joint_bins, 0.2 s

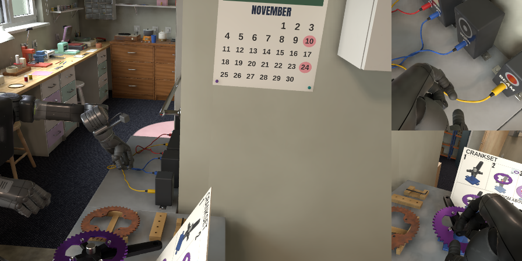R joints 106 102 -85 131 -99 44 -132, 425 -348 1022, 34 38 -86, 94 -13 31, 7, tips 17 31 106, 18 62 108, 6 44 74, -10 40 66, -22 39 60. L joints 89 16 -71 93 55 -111 153, 557 30 946, 32 -41 -85, -25 -91 34, 6, tips 17 -32 106, 18 -63 108, 6 -43 71, -10 -40 62, -21 -39 56. Torso joints 217. Base. Camera 873 -1157 1578, -6 93 -36, 100 8 4

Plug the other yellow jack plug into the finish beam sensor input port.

128 128 129 128 129 128 128 18 128 128 128 128 128 128 128 128 128 128 128 128 128 128 128 154 149 113 161 162 137 133 18 128 128 128 128 128 128 128 128 128 128 128 128 128 128 128 127 128 128 128
